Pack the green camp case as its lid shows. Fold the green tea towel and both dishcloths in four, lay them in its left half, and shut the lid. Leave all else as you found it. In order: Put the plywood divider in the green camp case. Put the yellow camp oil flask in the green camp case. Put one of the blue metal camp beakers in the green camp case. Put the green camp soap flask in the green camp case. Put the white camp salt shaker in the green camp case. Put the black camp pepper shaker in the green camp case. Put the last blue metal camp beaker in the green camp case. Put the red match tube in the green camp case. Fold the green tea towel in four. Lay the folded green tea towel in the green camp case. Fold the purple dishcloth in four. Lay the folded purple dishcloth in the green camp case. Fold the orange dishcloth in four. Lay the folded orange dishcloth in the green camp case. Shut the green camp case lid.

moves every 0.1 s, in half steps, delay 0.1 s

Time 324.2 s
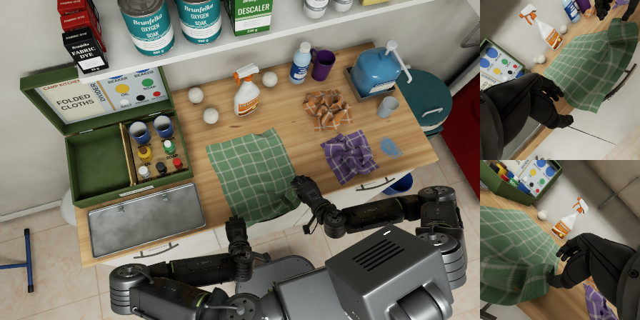C569 R553778331480590539459457580039t513514605i518565606m503564605r489565602l477567592e645732307 L503780296498599513512513402038t513486604i517435606m503435605r489435602l477434592e437713250

hold
hold
hold
hold
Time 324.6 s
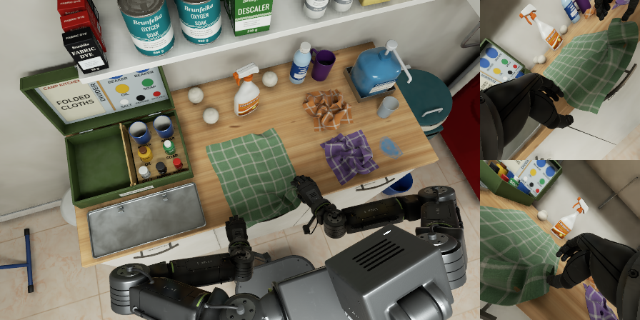C569 R553778331480590539459457580039t513514605i518565606m503564605r489565602l477567592e645732307 L503780296498599513512513402038t513486604i517435606m503435605r489435602l477434592e437713250

hold
R498480507497502499500 L497480511
R495460516492504496500e497494509 L492462526502498499500
R492442532487506494500e490492516 L483444550502496499500
R488440546482508491500 L476440567500494500500
R482452561483506493500 L469452586498494501500
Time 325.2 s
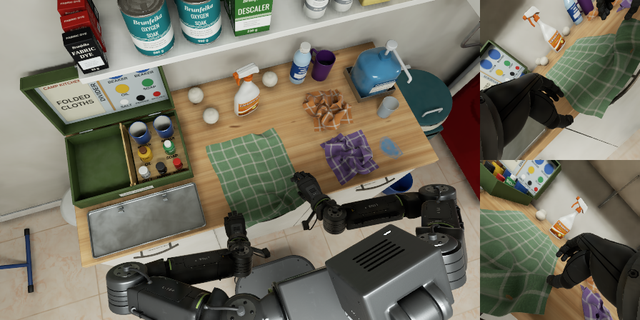C569 R552773334483592536460460582039t513514605i518565606m503564605r489565602l477567592e644731308 L502774300498599514513514402038t513486604i517435606m503435605r489435602l477434592e436710251

R479470572485506494500 L466470595497494499500e499464534
R476488580488504496500 L464486602497494499500e502470539
R477496583488504496500 L463492605497494499500e507476542
R475498584488504496500 L463496605496496499500e510480543
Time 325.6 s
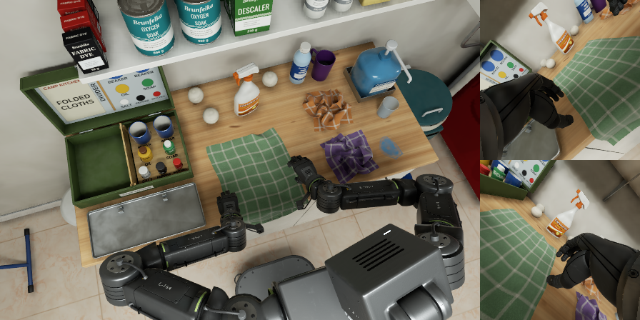C569 R549767346488596527461470587039t513514605i518565606m503564605r489565602l477567592e639728315 L496768316498599512517512402038t513486604i517435606m503435605r489435602l477434592e435704257

R476498586488506496500 L463496605496496499500e515484546
R476498586490504495500 L464496602498496501500e518486547
R476500586490504495500 L464498602498496501500e520488548
R477506583490504495500 L464504602497496499500e526492553
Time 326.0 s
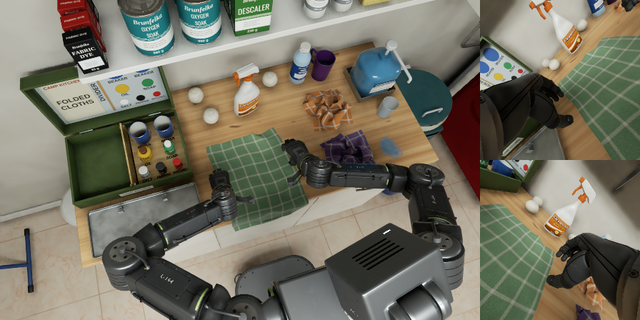C569 R544768361492598520463479590039t513514605i518565606m503564605r489565602l477567592e632725321 L489768335498600509520509402038t513486604i517435606m503435605r489435602l477434592e438700264

R476514581488506496500 L464512602497494499500e531498555
R478528581488506496500 L465528598496494499500e538506557
R479542578488506496500 L465542593496494499500e547518560
R480554574488506496500 L468554588496492499500e553524558
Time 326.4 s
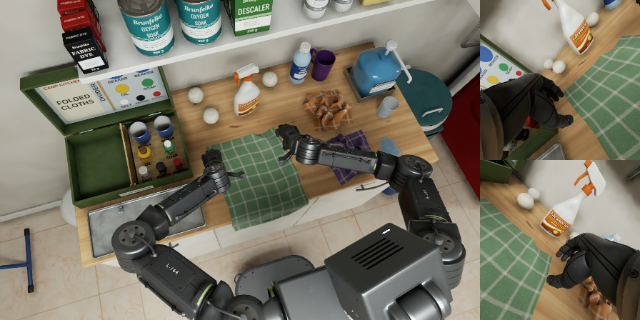C569 R540770376495599512465487593039t513514605i518565606m503564605r489565602l477567592e623723326 L482770353499600506523506403038t513486604i517435606m503435605r489435602l477434592e443700274

R481560569491508497500 L471560583497492499500e562532560
R483558563491508497500 L472558575498494501500e565534557
R486552555492506496500 L475554565498494501500e565530550
R489540544495504497500 L481542551
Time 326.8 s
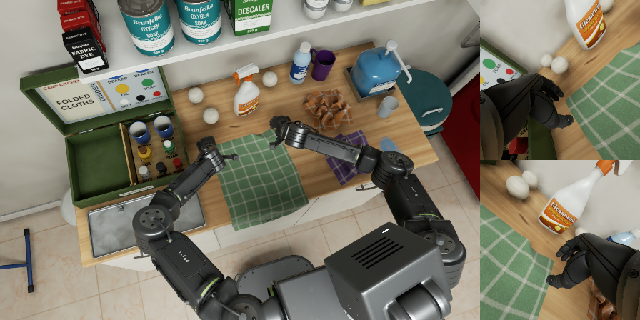C569 R536780389498600505469495595038t513514605i518565606m503564605r489565602l477567592e610723328 L477780369500600503527503404038t513486604i517435606m503435605r489435602l477434592e452704284

R493530530497502499500 L487530536498496501500
R497516516 L493518517
R499506504500502500500 L497508505
hold
